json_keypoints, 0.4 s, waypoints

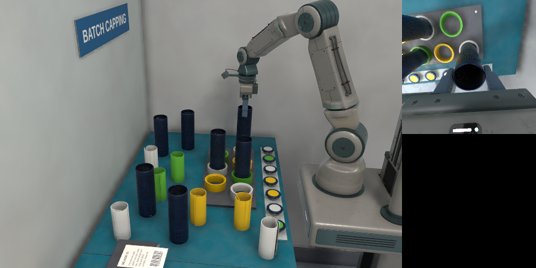R 384 -304 217, 0 1 -100, 0 -100 -1, 59. Base. Camera 369 1061 756, 13 -89 -43, -99 -14 0
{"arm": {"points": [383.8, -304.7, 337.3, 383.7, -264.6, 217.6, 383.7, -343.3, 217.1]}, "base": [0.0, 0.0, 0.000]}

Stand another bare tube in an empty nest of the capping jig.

{"arm": {"points": [384.9, -305.3, 298.9, 384.6, -268.6, 179.2, 384.6, -340.3, 178.7]}, "base": [0.1, 0.0, 0.000]}
